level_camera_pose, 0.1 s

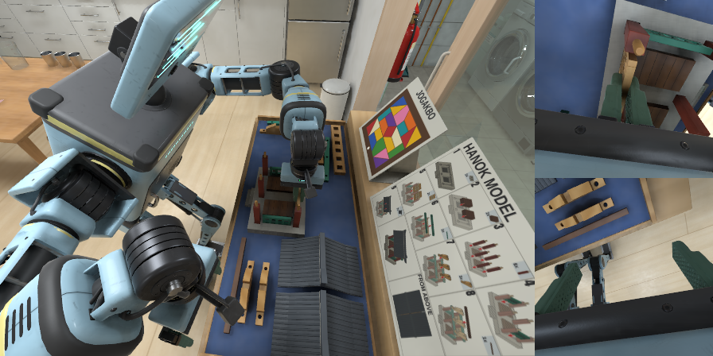R -122 476 112, 0 100 0, -28 0 -96, 110. L 88 592 426, 0 100 0, -99 0 12, 7. Base. Camera 1506, -1 76 65, 100 1 0
R470619278500600500472500404110 L522648356500600500401500512007 B500500500

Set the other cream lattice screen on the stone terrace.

L522649356500600500401500512000
